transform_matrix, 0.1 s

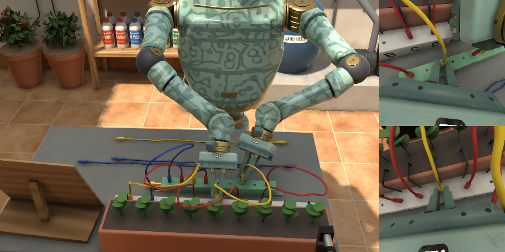R 641 -20 73, 71 -1 -71, -1 -100 0, 12. L 541 60 62, 62 -36 -69, -50 -87 0, 12. Base. Camera 1610 26 993, -81 -10 -57, -10 99 -3
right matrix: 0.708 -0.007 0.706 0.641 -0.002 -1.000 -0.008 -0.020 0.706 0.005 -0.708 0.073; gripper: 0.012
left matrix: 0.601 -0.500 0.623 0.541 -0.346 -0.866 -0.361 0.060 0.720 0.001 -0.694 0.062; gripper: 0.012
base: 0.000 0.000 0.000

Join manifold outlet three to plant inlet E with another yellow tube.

right matrix: 0.708 -0.007 0.707 0.641 -0.002 -1.000 -0.008 -0.020 0.707 0.004 -0.708 0.066; gripper: 0.000
left matrix: 0.601 -0.500 0.624 0.541 -0.347 -0.866 -0.360 0.060 0.720 0.000 -0.694 0.055; gripper: 0.000
